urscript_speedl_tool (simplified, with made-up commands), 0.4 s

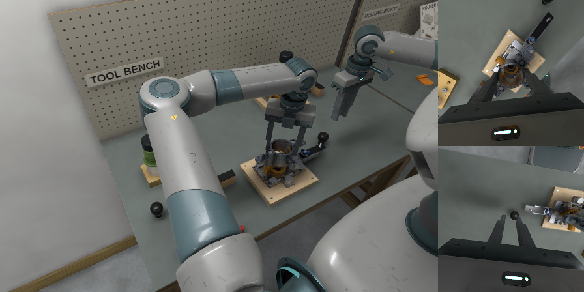R 412 614 755, 0 100 0, -88 0 -48, 31. L 197 633 613, 0 100 1, 96 0 -28, 73. Base. Camera 761, 0 71 70, 100 0 0

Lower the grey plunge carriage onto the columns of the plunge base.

right: speedl(in_tool([0.000, 0.000, 0.000, 0.00, 0.00, 0.00]), a=5)
right: rq_move(194)
left: speedl(in_tool([-0.002, 0.000, 0.001, 0.01, -0.01, 0.00]), a=5)
left: rq_move(80)
set_base([0.000, 0.000, 0.000])
